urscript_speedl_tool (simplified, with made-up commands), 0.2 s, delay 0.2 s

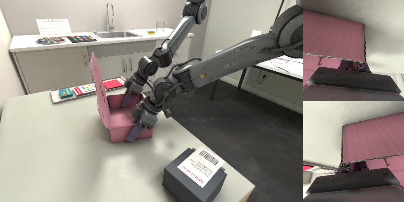R -117 415 673, -54 83 -14, 25 0 -97, 22. L -61 415 454, -53 83 -14, 26 0 -97, 22. Base. Camera 441, 2 51 86, 100 -4 0

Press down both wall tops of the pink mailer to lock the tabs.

right: speedl(in_tool([0.000, 0.000, 0.000, 0.02, 0.02, -0.01]), a=5)
right: rq_move(211)
left: speedl(in_tool([0.000, 0.005, 0.004, -0.02, 0.01, 0.02]), a=5)
left: rq_move(211)
set_base([0.000, 0.000, 0.00])
